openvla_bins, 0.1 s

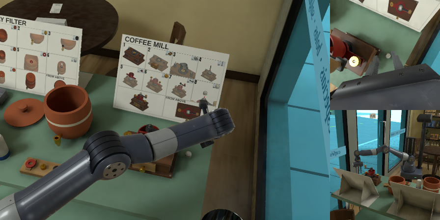R 93 102 1159, -28 29 91, 87 -32 37, 37. Base. Camera 995, 4 -70 -71

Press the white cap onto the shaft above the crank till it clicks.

128 133 133 128 128 128 87 128 128 128
